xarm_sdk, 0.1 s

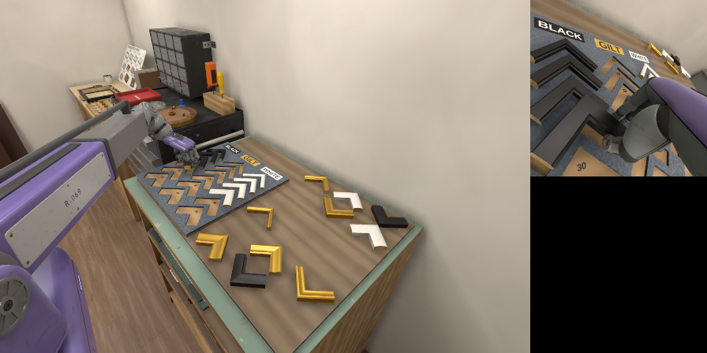R 544 541 62, 2 -1 -100, 78 -63 2, 21, tips 16 30 124, 20 66 123, 3 65 125, -8 31 79, -18 32 71. Base. Camera 244 -320 590, 51 65 -57, 79 -61 1
arm.set_servo_cartesian([543.5, 541.2, 62.2, 178.8, -0.1, 51.0])
arm.set_gripper_position(188)
arm.move_thumb(16.2, 30.2, 123.5)
arm.move_index(20.5, 66.3, 123.2)
arm.move_middle(3.1, 65.3, 124.8)
arm.move_ring(-8.3, 31.5, 78.6)
arm.move_little(-18.3, 32.0, 70.6)
base.move(0.0, 0.0, 0.0)

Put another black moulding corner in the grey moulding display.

arm.set_servo_cartesian([542.4, 544.2, 58.8, 179.1, -0.3, 51.1])
arm.set_gripper_position(51)
arm.move_thumb(17.1, 50.6, 116.6)
arm.move_index(20.2, 56.1, 121.3)
arm.move_middle(3.7, 55.4, 121.5)
arm.move_ring(-8.3, 31.4, 78.3)
arm.move_little(-18.0, 32.1, 70.9)
base.move(0.1, 0.0, 0.0)
